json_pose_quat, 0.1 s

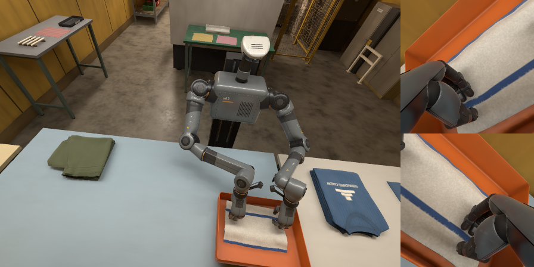R 582 53 40, -24 -1 -97, 97 0 -24, 21, tips 17 28 124, 25 65 124, 6 65 125, -14 66 121. L 590 248 40, -25 0 -97, -97 0 25, 20, tips 17 -28 124, 25 -65 125, 6 -65 125, -14 -66 121. Base. Camera 937 -169 959, -68 -1 -74, -11 99 8
{"right": {"position": [0.582, 0.053, 0.040], "rotation": [0.084, -0.701, -0.703, 0.089], "gripper": 0.021, "thumb": [0.017, 0.028, 0.124], "index": [0.025, 0.065, 0.124], "middle": [0.006, 0.065, 0.125], "ring": [-0.014, 0.066, 0.121]}, "left": {"position": [0.590, 0.248, 0.040], "rotation": [0.089, 0.702, -0.701, -0.090], "gripper": 0.020, "thumb": [0.017, -0.028, 0.124], "index": [0.025, -0.065, 0.125], "middle": [0.006, -0.065, 0.125], "ring": [-0.014, -0.066, 0.121]}, "base": [0.000, 0.000, 0.000]}

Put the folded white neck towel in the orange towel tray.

{"right": {"position": [0.582, 0.053, 0.036], "rotation": [0.083, -0.701, -0.703, 0.088], "ring": [-0.014, 0.065, 0.121]}, "left": {"position": [0.590, 0.247, 0.037], "gripper": 0.021, "middle": [0.006, -0.066, 0.125], "ring": [-0.015, -0.066, 0.121]}}
